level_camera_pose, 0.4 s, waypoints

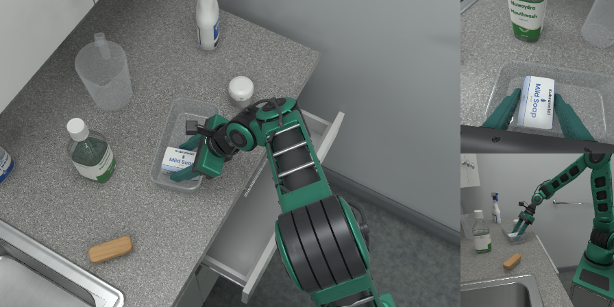R -115 1118 518, -55 82 11, 21 1 98, 67. Camera 2054, 0 90 44, 100 0 0
R471779379445582511521501598067

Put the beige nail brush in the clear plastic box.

R471767380444582511521501598067
